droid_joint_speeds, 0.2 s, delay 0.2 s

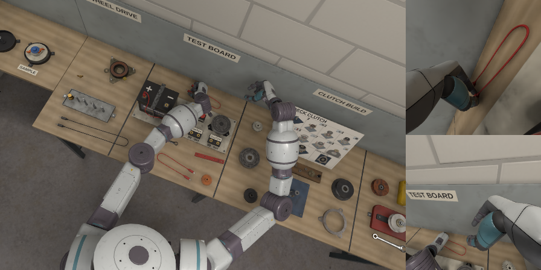R joints 89 53 -30 82 69 -73 46, 887 -426 339, 20 55 -81, 94 -34 0, 16, tips 21 33 153, 23 83 155, 8 54 93. L joints 103 -15 -90 27 31 -57 27, 1011 -164 21, 27 51 -81, -91 40 -5, 0, tips 21 -42 154, 24 -71 156, 9 -54 92. Torso joints 451. Base. Camera 224 -48 1585, 31 -12 -94, 7 -99 15

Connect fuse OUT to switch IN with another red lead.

[-0.01, -0.01, -0.01, 0.03, -0.02, 0.00, 0.03, 0.86, 0.000, 0.000, 0.000, 0.000, 0.000, 0.000, 0.000, 0.000, 0.000, 0.01, 0.01, 0.01, 0.03, 0.00, -0.02, 0.00, 1.00, 0.001, -0.014, -0.007, 0.001, 0.009, -0.005, 0.000, -0.005, -0.009, 0.000, 0.000, 0.000, 0.00]
